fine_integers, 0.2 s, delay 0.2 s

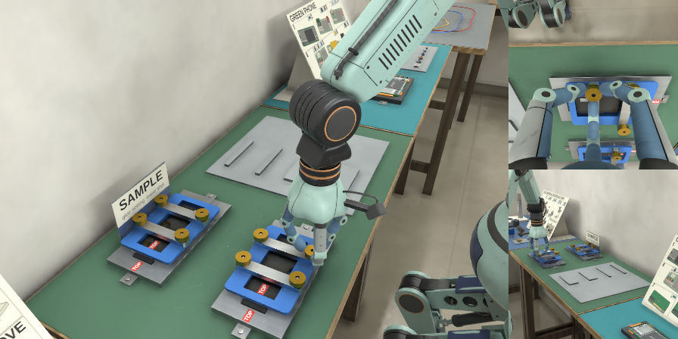R 296 323 57, 0 0 -100, 51 86 0, 25, tips 0 -21 145, 18 9 145, -18 11 146. Base. Camera 137 805 554, 40 -73 -56, -88 -47 -2
29603,32290,5671,8358,30276,-10,2503,0,-2081,14523,1781,896,14485,-1782,1072,14552,0,0,0

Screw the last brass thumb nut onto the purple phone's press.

29643,32309,5646,-6538,30782,-24,2077,0,-2036,14508,1627,723,14414,-1365,993,14357,-10,-10,0
